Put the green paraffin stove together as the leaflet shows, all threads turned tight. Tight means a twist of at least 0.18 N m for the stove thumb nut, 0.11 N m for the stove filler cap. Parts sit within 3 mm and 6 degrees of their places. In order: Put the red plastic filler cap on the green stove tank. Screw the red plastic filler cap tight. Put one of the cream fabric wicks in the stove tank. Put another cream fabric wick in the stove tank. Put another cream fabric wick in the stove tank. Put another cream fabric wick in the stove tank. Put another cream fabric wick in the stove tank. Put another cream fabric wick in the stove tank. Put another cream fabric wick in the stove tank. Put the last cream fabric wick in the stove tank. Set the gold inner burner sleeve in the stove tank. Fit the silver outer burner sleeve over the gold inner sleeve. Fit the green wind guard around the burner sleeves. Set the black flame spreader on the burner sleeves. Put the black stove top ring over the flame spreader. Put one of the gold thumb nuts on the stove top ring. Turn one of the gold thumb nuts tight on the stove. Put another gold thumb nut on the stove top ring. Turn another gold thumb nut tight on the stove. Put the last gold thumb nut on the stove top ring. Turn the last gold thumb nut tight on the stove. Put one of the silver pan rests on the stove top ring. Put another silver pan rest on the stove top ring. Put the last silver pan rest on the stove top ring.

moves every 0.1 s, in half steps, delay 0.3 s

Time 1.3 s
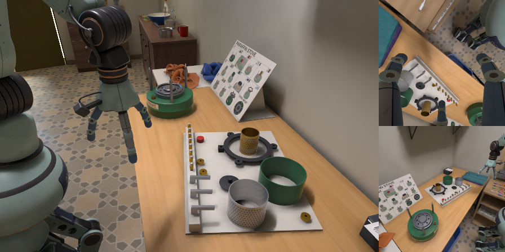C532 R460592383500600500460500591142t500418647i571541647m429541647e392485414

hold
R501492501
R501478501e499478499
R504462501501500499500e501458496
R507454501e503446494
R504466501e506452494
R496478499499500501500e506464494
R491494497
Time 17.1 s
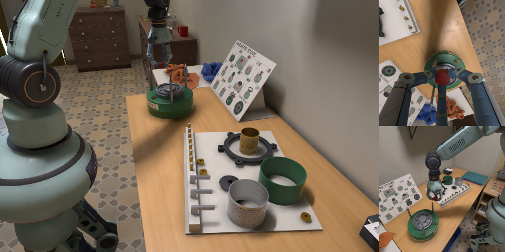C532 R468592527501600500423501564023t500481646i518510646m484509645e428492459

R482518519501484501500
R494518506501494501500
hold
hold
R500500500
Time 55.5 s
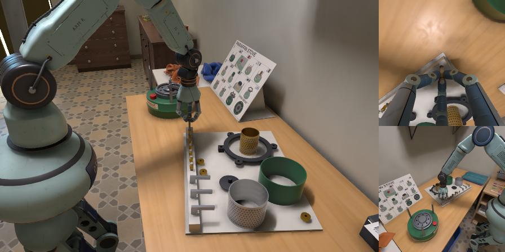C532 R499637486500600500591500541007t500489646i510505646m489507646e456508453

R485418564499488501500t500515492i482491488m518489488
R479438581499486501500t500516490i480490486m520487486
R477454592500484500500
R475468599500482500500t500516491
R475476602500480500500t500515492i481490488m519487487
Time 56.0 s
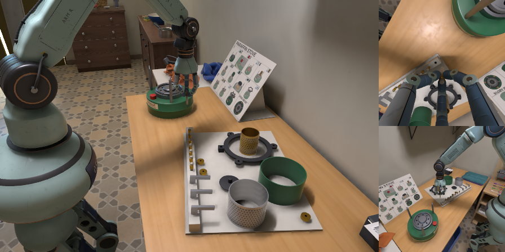C532 R495612500500600500587500549007t500490646i510505645m489507646e444497452

R475480602500480500500t500514492i483491489m518488488
R474480601501482501500t500513493i484492490m516489489
R473486605501482501500t500512493i485493491m515490490
R475500599501482501500t500513493i484492490m516489489
R481530579501484499500t500515491i482491488m518488487
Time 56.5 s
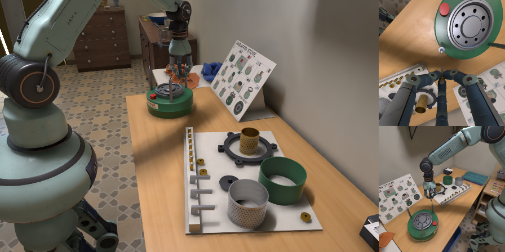C532 R490605525500600499578500563007t500490646i510505645m489507646e442502462

R486558554501490499500t500517490i480489486m521486485
R495560528t500518489i479489485m522486484
R500548508501498501500t500516491i480490487m520487486
R500524500t500515492i482491489m518488488
Rt500512494i485493491m515489490
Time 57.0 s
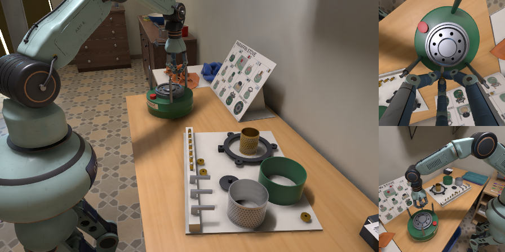C532 R485613546500600499569501572007t500490646i510505645m489507645e441516477

R500500500501500499500
hold
Rm515490490
R500502500
R500518500497500503500i486494492m514490491
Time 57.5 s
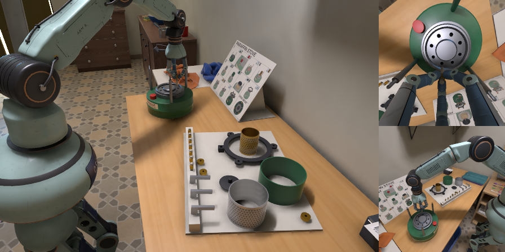C532 R485617546500600500569500573007t500489646i510505646m489506645e442519479

R499536501494500503500
R499546501494500503500
R500544500
R500542500
R500534500
R500520500
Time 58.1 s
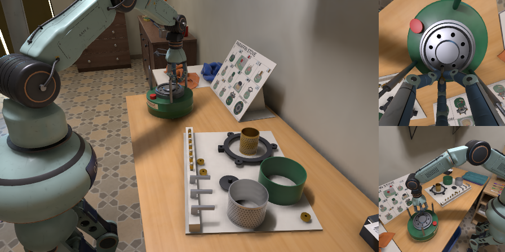C532 R484623546498600497569503573007t500489646i510505646m489506646e443524481

hold
Rt500512494
hold
Rt500509495i490495494m511493493
Rt500503498i496498498m504497498
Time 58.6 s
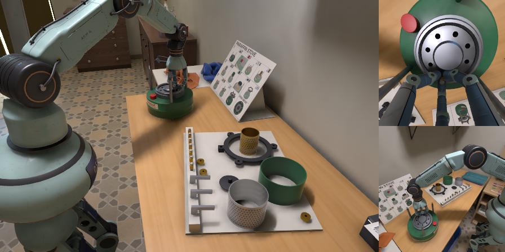C532 R484631546498600497569504573007t500489646i510505646m489506646e444528483

Rt500499500i501501500m499500500
Rt500497500i502502500m497501500
Rt500495500i504503500m496502500
Rt500493500i505503500m495503500
hold
Rm498501501
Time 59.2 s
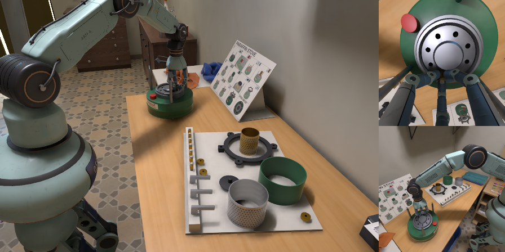C532 R484631546498600497569504573011t500487646i512506646m487507646e444528483

hold
hold
R500496500i501500501
R500478500
R500454497
R501426493
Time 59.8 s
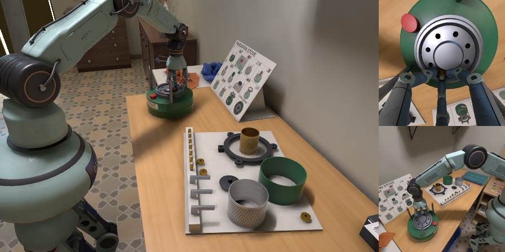C532 R484631546498600497569504573023t500480646i516509646m483510647e444528482

R503410483500502500500
R510408462500506500500
R515422439500510500500
R519448418500514500500
R523476402500516500500
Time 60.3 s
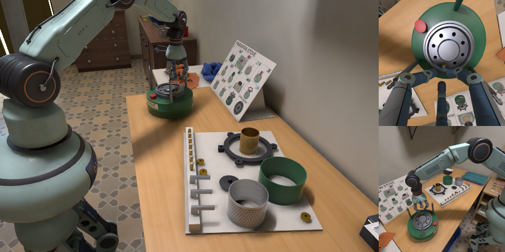C532 R485613543498600497569503572023t500480646i517509647m483510647e442515476

R525500395500518500500
R525516395500518500500
R525526395500516497500
R525530398500516497500
R525530398500516500500
